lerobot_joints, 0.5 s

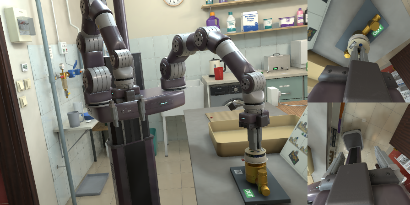R joints -7 -8 31 123 0 33 7, 311 -160 1133, 0 0 -100, 0 -100 0, 94. L joints 1 50 22 61 0 47 -2, 566 196 1011, 0 -1 -100, -1 -100 1, 10. Torso joints 851. Base. Camera 1275 -517 1394, -88 42 -20, 45 89 -11
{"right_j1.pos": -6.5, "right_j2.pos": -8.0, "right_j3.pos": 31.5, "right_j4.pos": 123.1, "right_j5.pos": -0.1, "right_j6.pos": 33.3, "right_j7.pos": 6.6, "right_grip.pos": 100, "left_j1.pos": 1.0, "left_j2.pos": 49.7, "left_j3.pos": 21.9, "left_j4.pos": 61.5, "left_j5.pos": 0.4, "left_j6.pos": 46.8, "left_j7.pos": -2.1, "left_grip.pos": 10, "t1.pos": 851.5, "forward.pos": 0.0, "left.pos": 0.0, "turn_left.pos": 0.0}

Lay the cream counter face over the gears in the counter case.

{"right_j1.pos": -6.5, "right_j2.pos": -7.9, "right_j3.pos": 31.5, "right_j4.pos": 123.1, "right_j5.pos": -0.1, "right_j6.pos": 33.3, "right_j7.pos": 6.6, "right_grip.pos": 100, "left_j1.pos": 1.0, "left_j2.pos": 50.4, "left_j3.pos": 22.0, "left_j4.pos": 61.2, "left_j5.pos": 0.4, "left_j6.pos": 46.3, "left_j7.pos": -2.1, "left_grip.pos": 26, "t1.pos": 851.5, "forward.pos": 0.2, "left.pos": 0.0, "turn_left.pos": 0.0}
